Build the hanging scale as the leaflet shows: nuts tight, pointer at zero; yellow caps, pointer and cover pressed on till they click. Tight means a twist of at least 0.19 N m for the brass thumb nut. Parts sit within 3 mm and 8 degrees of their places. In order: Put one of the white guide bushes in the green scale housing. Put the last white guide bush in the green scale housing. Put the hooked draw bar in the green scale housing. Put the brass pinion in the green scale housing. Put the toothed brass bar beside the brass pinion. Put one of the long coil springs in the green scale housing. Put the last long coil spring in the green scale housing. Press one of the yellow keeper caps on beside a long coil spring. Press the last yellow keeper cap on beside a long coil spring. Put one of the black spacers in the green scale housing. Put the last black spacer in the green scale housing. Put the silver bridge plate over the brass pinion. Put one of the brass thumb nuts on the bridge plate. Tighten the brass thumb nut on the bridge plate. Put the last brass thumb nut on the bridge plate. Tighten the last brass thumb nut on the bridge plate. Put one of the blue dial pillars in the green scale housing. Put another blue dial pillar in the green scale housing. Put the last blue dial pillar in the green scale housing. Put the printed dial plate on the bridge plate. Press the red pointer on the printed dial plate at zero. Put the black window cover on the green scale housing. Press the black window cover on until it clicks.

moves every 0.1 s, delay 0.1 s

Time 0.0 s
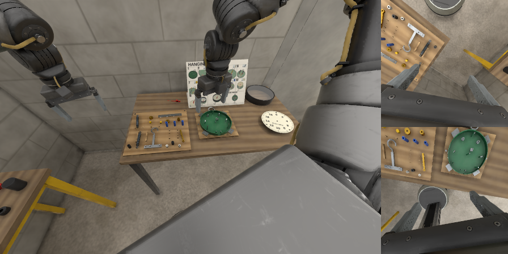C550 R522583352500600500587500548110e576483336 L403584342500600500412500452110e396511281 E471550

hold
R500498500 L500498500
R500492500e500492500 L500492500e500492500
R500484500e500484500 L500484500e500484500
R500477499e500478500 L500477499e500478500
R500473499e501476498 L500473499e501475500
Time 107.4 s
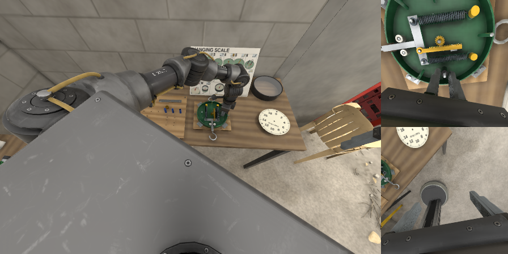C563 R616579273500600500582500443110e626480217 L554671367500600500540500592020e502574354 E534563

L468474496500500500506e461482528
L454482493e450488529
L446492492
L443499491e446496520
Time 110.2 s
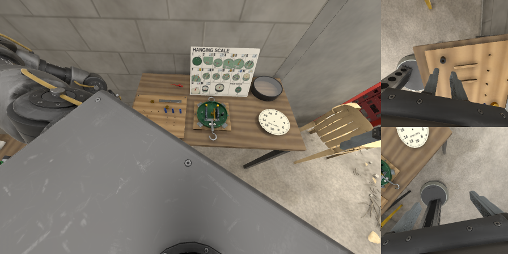C563 R616580273500600500582500443110e626480217 L410665344500600500540500592026e371548332 E534563

L496513500
hold
hold
hold
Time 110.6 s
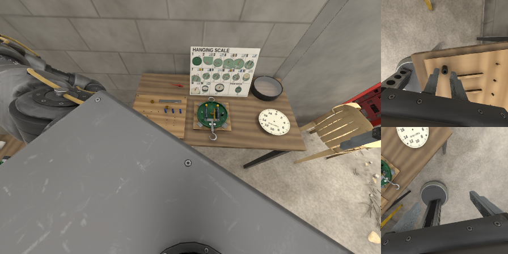C563 R616580273500600500582500443110e626480217 L407671343500600500540500592026e372549333 E534563

hold
L501506501
L502511501
L501513500
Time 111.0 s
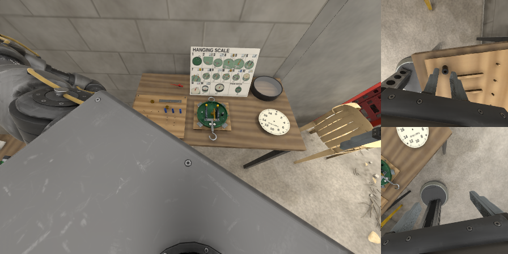C563 R616580273500600500582500443110e626480217 L407671344500600501540500592026e373550334 E534563

L500511500
L500507500
hold
hold
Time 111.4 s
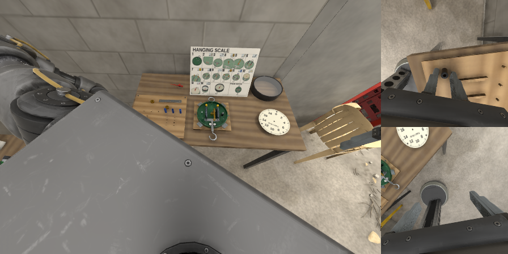C563 R616580273500600500582500443110e626480217 L407676343500600500540500592026e375553336 E534563

L500500500500500500474
hold
hold
hold
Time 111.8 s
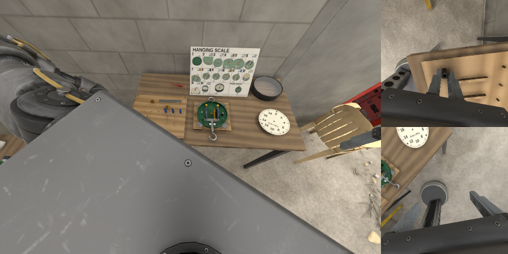C563 R616580273500600500582500443110e626480217 L407676343500600500540500592015e375553336 E534563

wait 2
L500494500
L501487500
L505475501
L512467502
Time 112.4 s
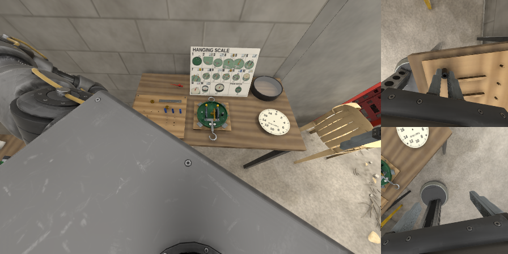C563 R616580273500600500582500443110e626480217 L407674343500600500540500592015e374551335 E534563

L528470506
L544479510
L555489513
L558496514
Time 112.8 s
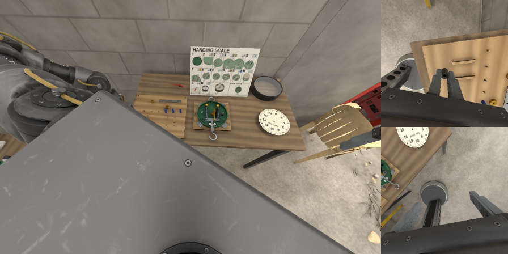C563 R616580273500600500582500443110e626480218 L418662346500600501540499592015e374549336 E534563

L559499514e542521542
L558499513
L557498513
L557499512
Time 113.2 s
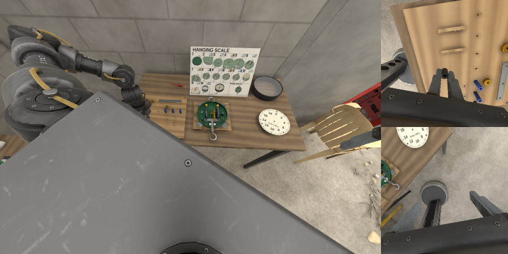C563 R616580273500600500582500443110e626480217 L441661351500600500540500592015e389557351 E534563

L559499513
L558499513
L558498514e557505525
L557499513
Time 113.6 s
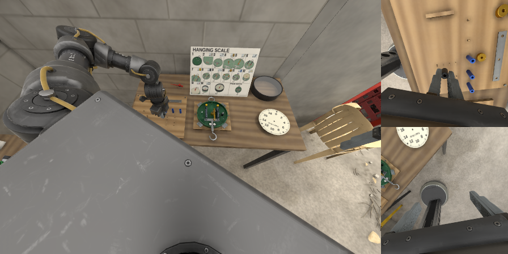C563 R616580273500600500582500443110e626480217 L464661356500600500540500592015e411563364 E534563

L558498513
L557498512
L558498513
L558499513
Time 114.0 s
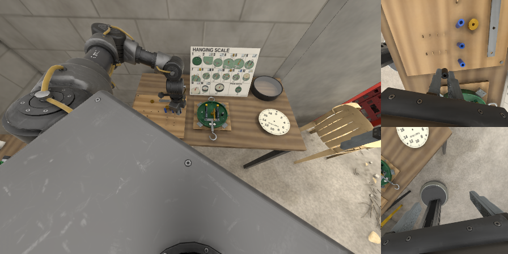C563 R616580273500600500582500443110e626480217 L487660362500600500540500592015e433565371 E534563

L558499513
L556500513
L549503511
L537507508
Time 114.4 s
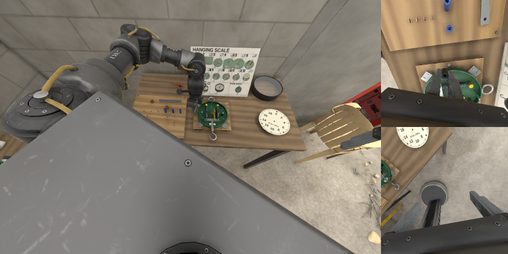C563 R616580273500600500582500443110e626480217 L510660367500600500540500592015e456566372 E534563

L520509504
L507508502
L499505501
hold
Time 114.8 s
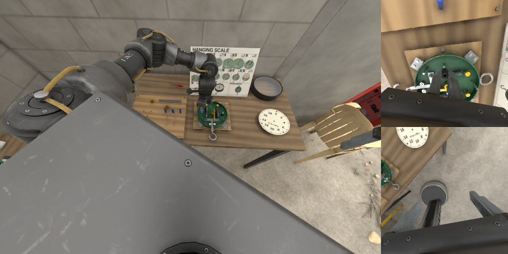C563 R616580273500600500582500443110e625480217 L520663369500600500540500592015e466569370 E534563

L499500500
hold
hold
L501501499
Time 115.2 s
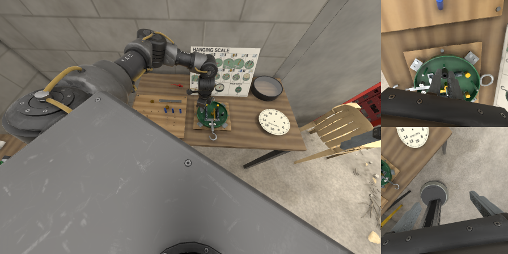C563 R616580273500600500582500443110e626480217 L520663369500600500540500592015e466569370 E534563

L500503498
L500504499e502499500
L500504499
L501503500
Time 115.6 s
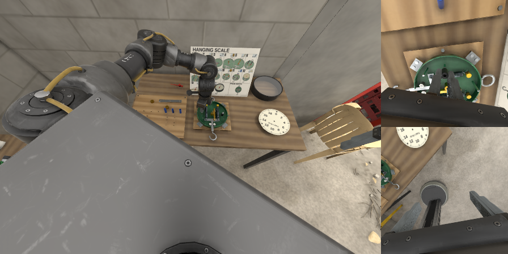C563 R616580273500600500582500443110e626480217 L520664369500600500540500592015e466569370 E534563

L500504500
hold
L499501500
hold
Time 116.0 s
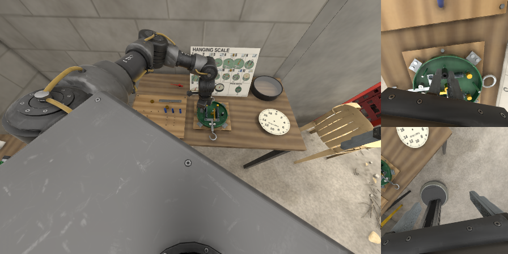C563 R616579273500600500582500443110e626480217 L521666369500600500540500592015e467569370 E534563

hold
hold
L500505500
L500511500
L500516499
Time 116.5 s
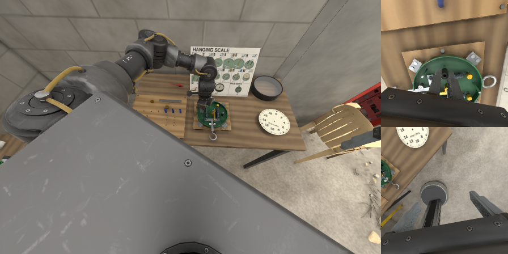C563 R616579273500600500582500443110e626480217 L520666369500600500540500592015e466570370 E534563

L500517500
L500515500
L500510500
L500505499
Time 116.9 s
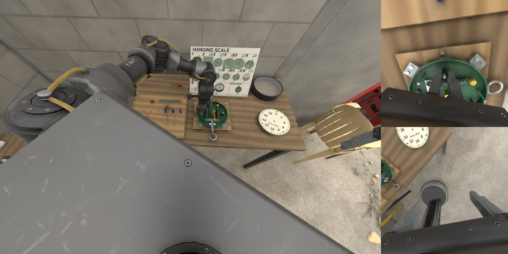C563 R616579273500600500582500443110e626480217 L520673369500600500540500592015e468574368 E534563

hold
hold
L500500500500500500510
L500500500500500500505
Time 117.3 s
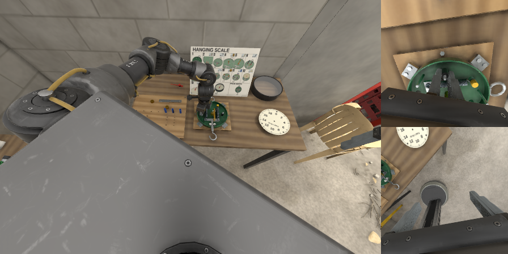C563 R616579273500600500582500443110e626480217 L521674369500600500540500592015e468575368 E534563

hold
hold
hold
L500496500
L500491500
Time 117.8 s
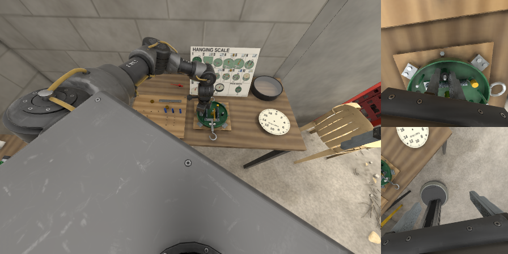C563 R616579273500600500582500443110e626480217 L520674369500600500540500592020e468575368 E534563

L500484500
L497480501500499500512
L482480509500497500500
L464484518500493500500
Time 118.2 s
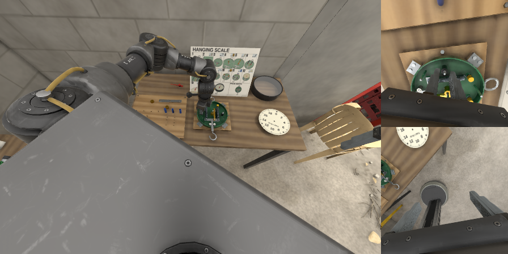C563 R616579273500600500582500443110e626480217 L520667369500600500539500592029e466572369 E534563

L452491524499491500500e456487507
L448497527499490500500
L448500528500490500500
L447500528500490500500
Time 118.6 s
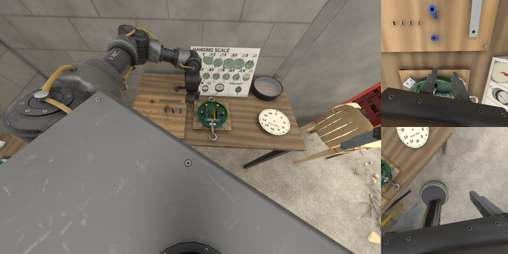C563 R616579273500600500582500443110e626480217 L501664379500600500527500596032e451567372 E534563

L448499527500490500500
L448500527500490500500
L448503527500490500500
L450508526500491500500
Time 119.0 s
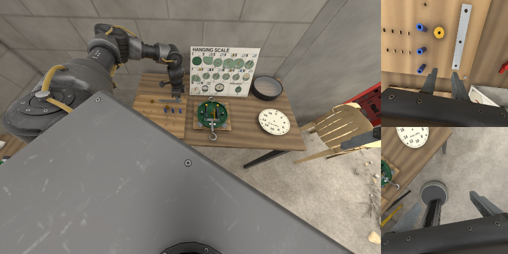C563 R616580273500600500582500443110e626480217 L480664390500600500514500599032e433565371 E534563

L462517520500493500500
L477525512500495500500e497509497
L490522505
L497513502
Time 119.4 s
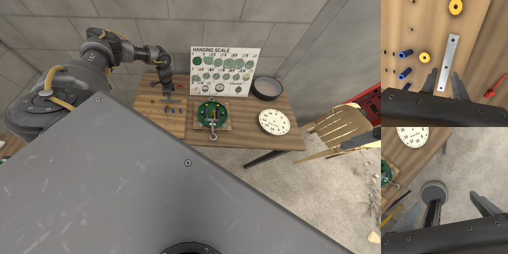C563 R616579273500600500582500443110e626480217 L467672397500600499505501600032e426567368 E534563

hold
L500501499
hold
hold
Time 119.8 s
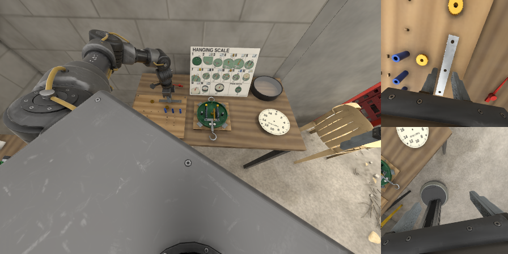C563 R616580273500600500582500443110e626480217 L466674397500600500504500600032e426569368 E534563

hold
L500509501
L500516502500500500468
L500514501
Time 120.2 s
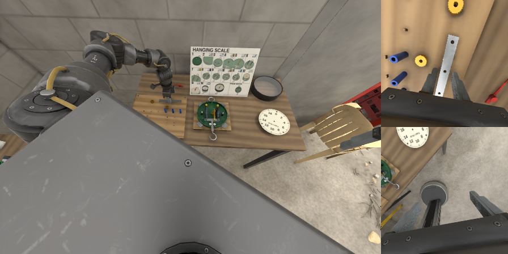C563 R616580273500600500582500443110e626480217 L466676398500600500504500600032e426569368 E534563

hold
hold
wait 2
L500496499
L500490499
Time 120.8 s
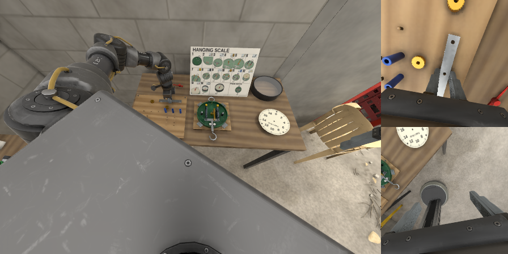C563 R616580273500600500582500443110e626480217 L466678398500600500504500600022e428571368 E534563

L500486500
L499486500
L500482500
L503476500
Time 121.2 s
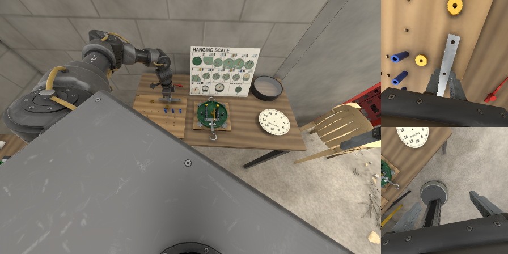C563 R616580273500600500582500443110e626480217 L466673398500600500504500600022e426569368 E534563

L513471495
L524469490
L537477484
L546488481500501501500e528497507
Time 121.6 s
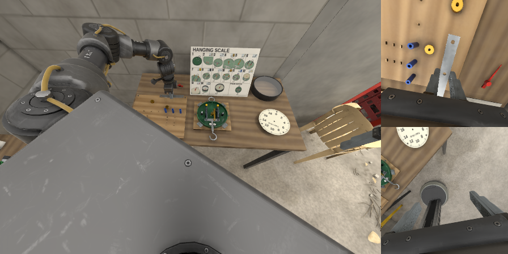C563 R616580273500600500582500443110e626480217 L473662395501600500504500600022e425564369 E534563

L550496479e536501507
L550498480e539502506
L549499479
L548498479
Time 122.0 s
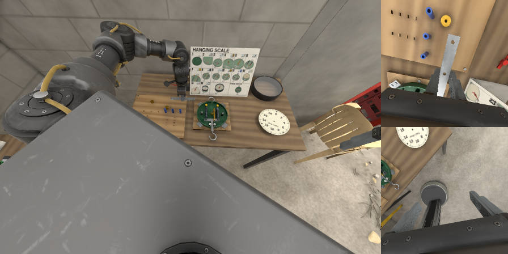C563 R616580273500600500582500443110e626480217 L492660387500600500505500600022e438564372 E534563

L548498479
L550498479
L550498479500501499500
L550498479
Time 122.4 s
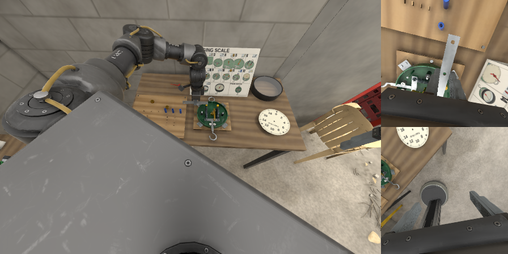C563 R616580273500600500582500443110e626480217 L512659378500600500505500600022e456566372 E534563

L548499479
L547499480e547501490
L540503483e541502489
L531506487e532503490
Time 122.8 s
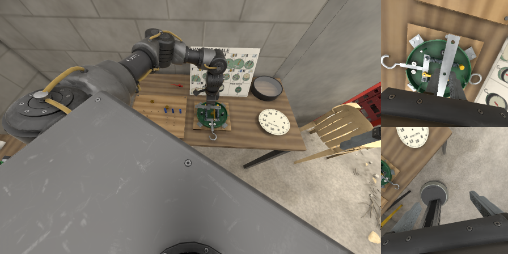C563 R616580273500600500582500443110e626480217 L531659370500600500506500600022e473568369 E534563

L516509492
L505507498
L499504500
hold
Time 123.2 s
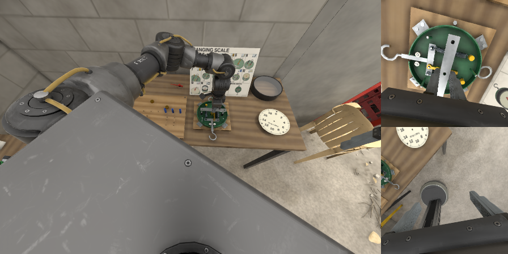C563 R616580273500600500582500443110e625480217 L537662368500600500506500600022e482569366 E534563

hold
hold
hold
hold
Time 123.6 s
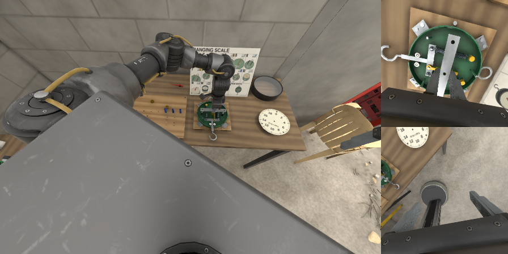C563 R616580273500600500582500443110e626480217 L537663368500600500506500600022e482569366 E534563

L500501501
L500503501
L500504500
L500503500
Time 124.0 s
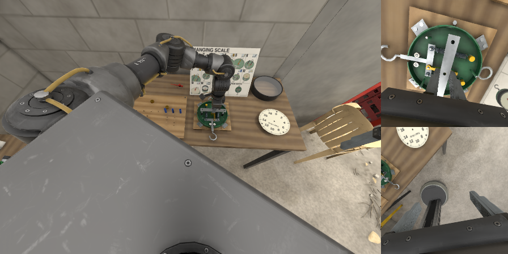C563 R616580273500600500582500443110e626480217 L538663368500600500506500600022e482570365 E534563

L500503500
L500503500
hold
L500501499
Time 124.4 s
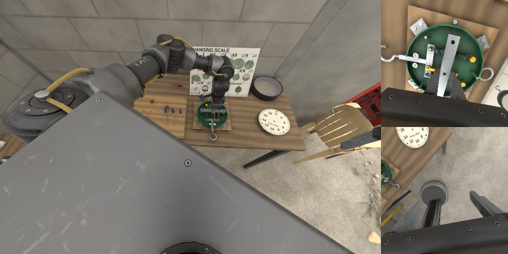C563 R616580273500600500582500443110e626480217 L537665368500600500506500600022e482571365 E534563

hold
hold
hold
L500503500
L500505500
